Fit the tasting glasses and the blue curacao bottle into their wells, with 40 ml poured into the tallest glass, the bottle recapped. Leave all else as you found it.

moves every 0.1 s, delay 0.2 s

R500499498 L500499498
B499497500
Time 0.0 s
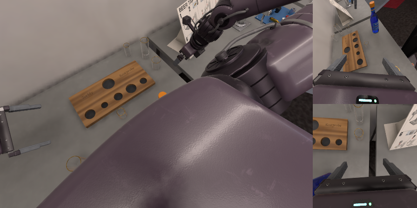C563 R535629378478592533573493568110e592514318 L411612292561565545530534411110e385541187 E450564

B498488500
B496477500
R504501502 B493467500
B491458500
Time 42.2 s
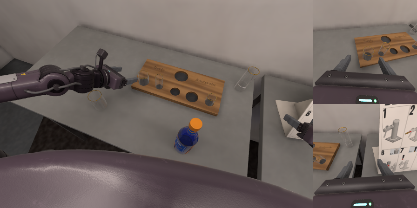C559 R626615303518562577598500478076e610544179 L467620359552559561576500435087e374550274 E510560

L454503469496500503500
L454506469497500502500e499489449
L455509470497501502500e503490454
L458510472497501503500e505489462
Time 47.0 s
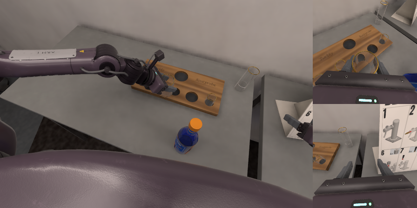C559 R626615303518562577598500478076e610544178 L527622348568569525535500406058e405556314 E510560

L547504502501508500500
L543505501501507499500
L530510500500505499500
L516515500500503500500
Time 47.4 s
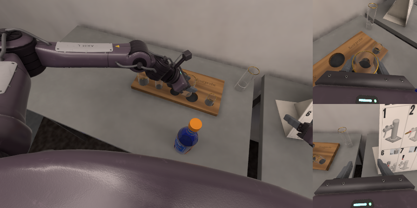C559 R625615303518562577597500478076e609544178 L545625349571569518525500403058e424558323 E510560

L505518500
L499516500
L498509500
hold
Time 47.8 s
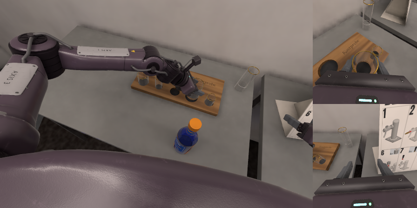C559 R625615303518562577598500478076e609544178 L550633349571569516523500403058e430562324 E510560

hold
hold
hold
L498499499
hold
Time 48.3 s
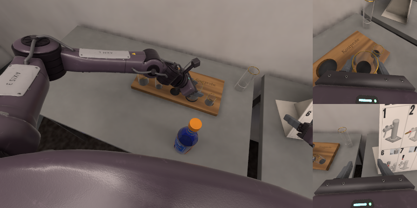C559 R625615303518562577598500478076e609544178 L550633349571569516523500403058e430563324 E510560

hold
L498499499
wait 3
L499500499
L499502499499500500500
L499504499
L499504500
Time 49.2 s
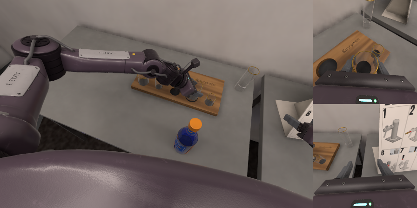C559 R625615303518562577598500478076e609544178 L550634349571569516522499403058e430563324 E510560

L498504500
L498504499
L499504499
L499504499
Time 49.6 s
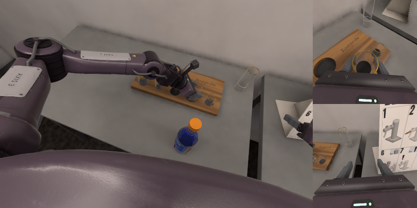C559 R625615303518562577598500478076e609544178 L550637349571569516522499403058e430564323 E510560

L499504499
L499502499
hold
hold
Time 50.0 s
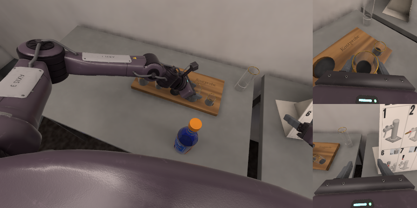C559 R625615303518562577598500478076e610544178 L550638349571569516523499403058e430565323 E510560

L499501499500500500515
hold
hold
hold
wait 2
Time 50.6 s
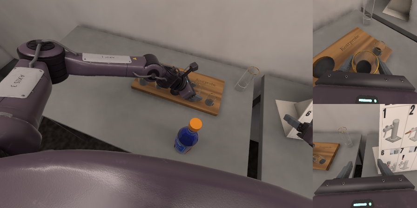C559 R625615303518562577598500478076e610544178 L550639349571569516523499403073e431565323 E510560

hold
hold
R495499510500499500500 L494489498
R491498523500498500500 L489478497
R487497533499498500500 L483468496500500499500
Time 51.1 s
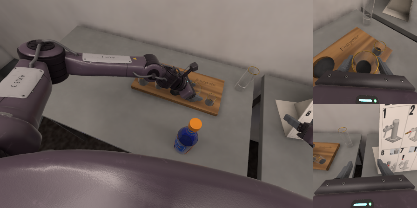C559 R625615305517562577598500478076e611544180 L549637349571569516523499403073e429565324 E510560

R485497540499497500500 L477462492500502499537
R483496545499497500500 L468468485500506496500
R482496547499497500500 L461480477499510493500
R481496548500496500500 L457490471499513491500
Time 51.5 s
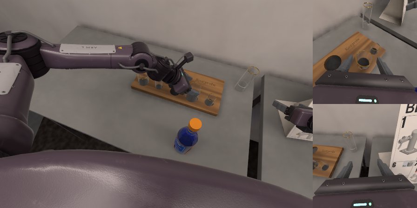C559 R618614325513563577599500483076e623547197 L537622344575566512517498401079e416558320 E510560

R482496548500496500500 L457496467499515490500
R484497544499497500500 L462499463499515489500e463498471
R485497540499497500500 L468500459500515489500
R488497533 L474501454500516489500
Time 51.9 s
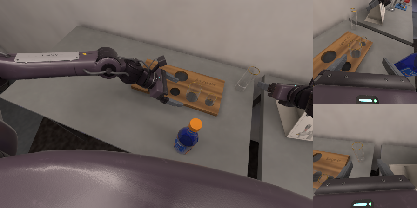C559 R612613346509564577599500489076e630548220 L520620329584554494495496400110e396557307 E510560

R491497525500498500500 L479503449499516490500
R495498512 L484502448499515490500
R498498502e500497508 L488503449499513490500
L492502459500511492500
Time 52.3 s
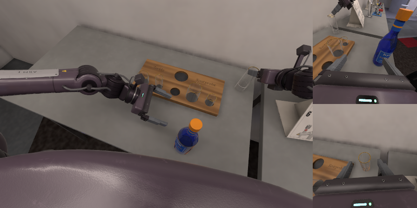C559 R609612355507564576600500491076e631549232 L511620310588542476474498403110e387558297 E510560

L494501472500508495500
L496501486
hold
hold
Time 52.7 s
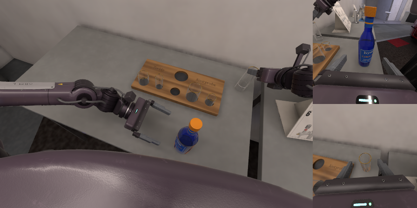C559 R609612356507564577600500491076e631548233 L509621298587534465463500407110e385559295 E510560

hold
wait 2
R500499499 L500500499
L501500499
R500500499
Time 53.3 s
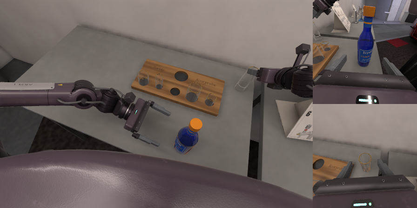C559 R609612356507564577600500491076e631548233 L509621298587534465463500407110e385559295 E510560

hold
hold
hold
R500507505
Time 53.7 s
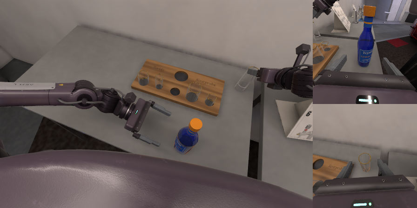C559 R609612355507564577600500491076e631548233 L509621298587534465463500407110e385559295 E510560

R500516512
R500523518
R501525520500500499500
R501521515
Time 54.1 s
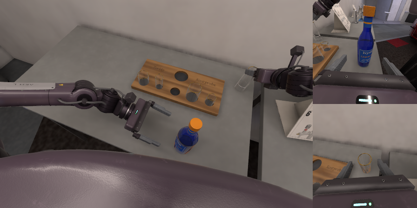C559 R609620362507564576600500491076e630549239 L509621298587534465463500407110e385559295 E510560

R500514510500500500466
R500510507
R500509506
R499505504
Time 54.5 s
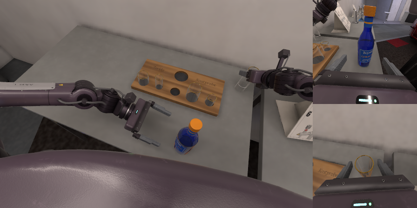C559 R610627366507564576600500491075e629552246 L509621298587534465463500407110e385559295 E510560

hold
hold
hold
R499499499500500500494
hold
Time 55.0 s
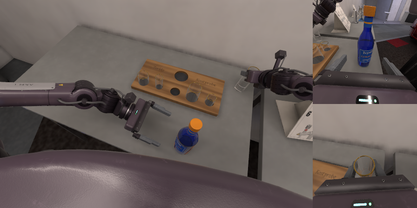C559 R610628368507564576600500491047e629552248 L509621298587534465463500407110e385559295 E510560

hold
R500489499
R498477499
R489467500500498500500
R478465501500495500500
R463476502500492500500
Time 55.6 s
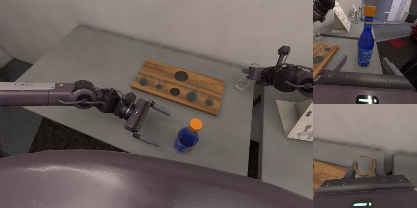C559 R607618368505565576600500494047e629550246 L509621298587534465463500407110e385559295 E510560

R451490503500490500500e494496518
R446497504500489500500e493498522
R446498504500488500500e493499523
R446498503500488500500e490501524
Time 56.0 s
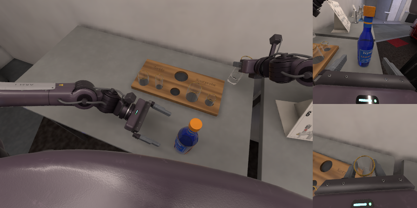C559 R586614370493565576600500509047e628549252 L509622298587534465463500407110e385559295 E510560

R446496503501488500500e490499525
R446497502501488500500
R446497502500489500500
R446498500500489500500
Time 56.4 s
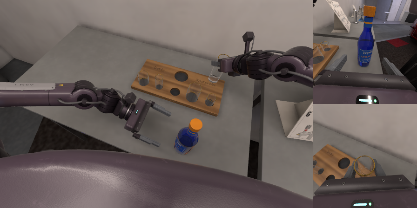C559 R562613372479564574596500527047e624548262 L509621298587534465463500407110e385559295 E510560

R447498497500488500500
R448498491500487500500
R450497484500487500500
R455498475500488500500e491498512
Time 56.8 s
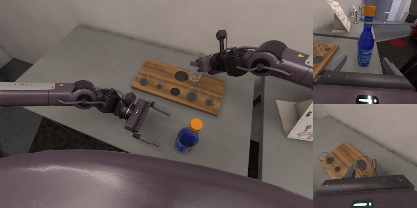C559 R541613371468565569591499542047e618549273 L509621298587534465463500407110e385559294 E510560

R462500471500490501500
R475506477501493501500
R486514485500495500500
R494518493
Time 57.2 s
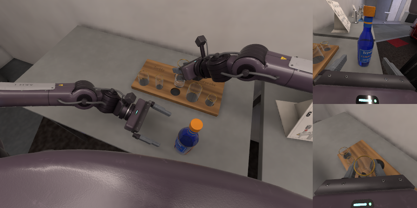C559 R524614362458564564583500556047e615550276 L509621298587534465463500407110e386559295 E510560

R499516498
R501510499
hold
hold
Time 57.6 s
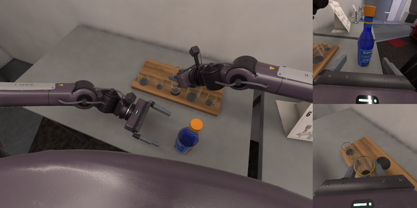C559 R522621360456565563582500557047e614553277 L509621298587534465463500407110e385559295 E510560

hold
hold
hold
hold
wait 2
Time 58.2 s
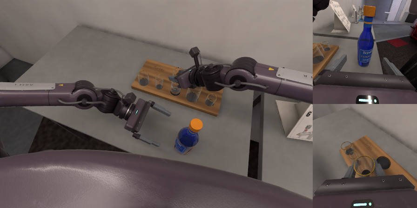C559 R522621360456565563582500557047e614553277 L509621298587534465463500407110e385559295 E510560

hold
R501500498
R501502498
R501504497501500500500
R501504498
R501504498
R500504499
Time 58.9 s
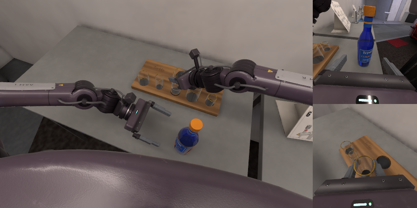C559 R523623360457564563582499557047e614554276 L509621298587534465463500407110e385559295 E510560

R500504499
R500504499
R500505499
hold
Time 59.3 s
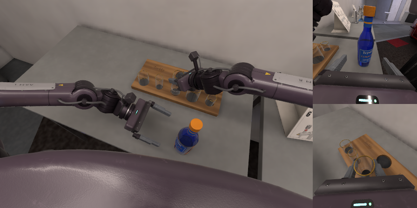C559 R523626360456564563582499557047e614555277 L509621298587534465463500407110e385559295 E510560

R500499499
hold
hold
hold
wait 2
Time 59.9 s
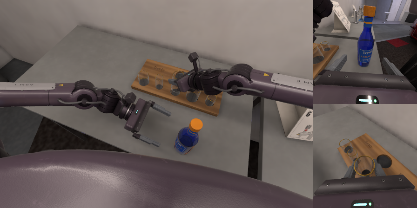C559 R523626360456564563582499557047e614556277 L509621298587534465463500407110e385559295 E510560

R501499498500500500515
hold
hold
hold
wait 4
